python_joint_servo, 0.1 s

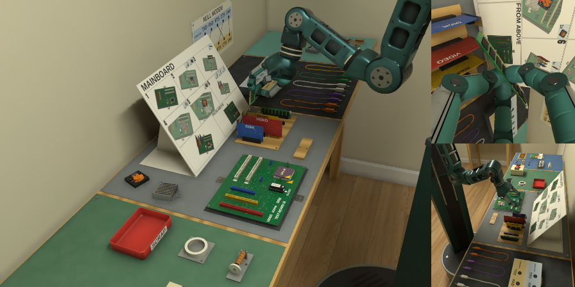R joints -24 4 113 20 -111 24, 447 211 166, 60 35 -72, 79 -10 61, 0, tips 0 -5 151, 9 5 151, -5 3 151. Torso joints 811. Base. Camera -546 805 723, 77 -35 -54, -45 -89 -7
arm.servo_j([-0.412, 0.077, 1.975, 0.352, -1.934, 0.412])
arm.gripper.move(0.000)
arm.move_thumb(0.000, -0.005, 0.151)
arm.move_index(0.009, 0.005, 0.151)
arm.move_middle(-0.005, 0.003, 0.151)
torso.move(0.811)
base.move(0.000, 0.000, 0.000)

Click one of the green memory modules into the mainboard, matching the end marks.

arm.servo_j([-0.589, 0.078, 1.979, 0.068, -1.950, 0.069])
arm.gripper.move(0.058)
arm.move_thumb(0.000, 0.030, 0.118)
arm.move_index(-0.034, -0.019, 0.100)
arm.move_middle(0.037, -0.021, 0.098)
